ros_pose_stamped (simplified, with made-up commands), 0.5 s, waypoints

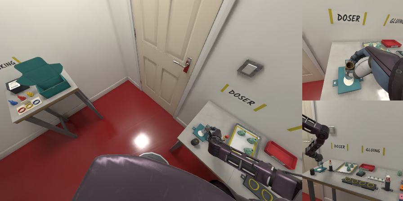R 425 -278 121, 48 30 -82, 53 -85 0, 21, tips 13 22 105, 20 55 106, 6 56 106, -8 34 55, -18 33 50. Base. Camera 117 18 786, 52 17 -84, 30 -95 0
pose: {position: {x: 0.4252, y: -0.2784, z: 0.1208}, orientation: {x: -0.917, y: -0.263, z: -0.287, w: 0.083}}
gripper: {position: 0.0212}
thumb: {thumb_x: 0.0127, thumb_y: 0.0216, thumb_z: 0.1047}
index: {index_x: 0.0201, index_y: 0.0552, index_z: 0.1055}
middle: {middle_x: 0.0058, middle_y: 0.0557, middle_z: 0.1057}
ring: {ring_x: -0.0080, ring_y: 0.0342, ring_z: 0.0553}
little: {little_x: -0.0179, little_y: 0.0330, little_z: 0.0501}
base: {forward: 0.0000, left: 0.0000, turn_left: 0.000}

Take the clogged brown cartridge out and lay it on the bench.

pose: {position: {x: 0.4254, y: -0.2784, z: 0.1487}, orientation: {x: -0.919, y: -0.260, z: -0.287, w: 0.081}}
gripper: {position: 0.0028}
thumb: {thumb_x: 0.0136, thumb_y: 0.0355, thumb_z: 0.1010}
index: {index_x: 0.0193, index_y: 0.0475, index_z: 0.1030}
middle: {middle_x: 0.0046, middle_y: 0.0485, middle_z: 0.1027}
ring: {ring_x: -0.0081, ring_y: 0.0344, ring_z: 0.0539}
little: {little_x: -0.0179, little_y: 0.0330, little_z: 0.0481}
base: {forward: 0.0001, left: 0.0001, turn_left: 0.001}
